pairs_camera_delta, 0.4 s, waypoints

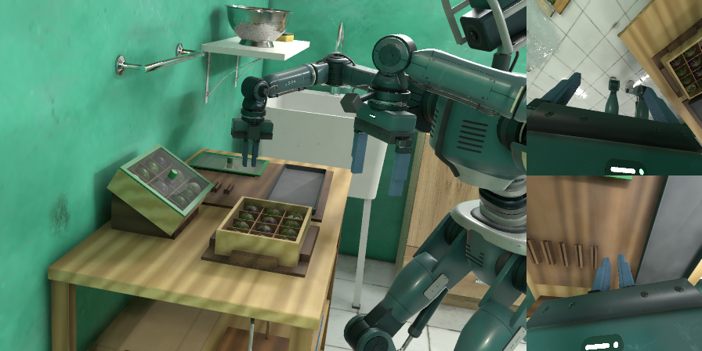R -39 -38 1675, -9 95 30, 98 3 18, 14. L 193 3 1018, -9 95 30, -38 -31 87, 110. Base. Camera 1318, 9 -95 -30

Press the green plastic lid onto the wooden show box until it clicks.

R: position x=-43 y=-37 z=+138 rotation rx=-1.0 ry=+12.7 rz=+4.3 | L: position x=+0 y=+0 z=+0 | base forward=+0 left=+0 turn_left=+0.0
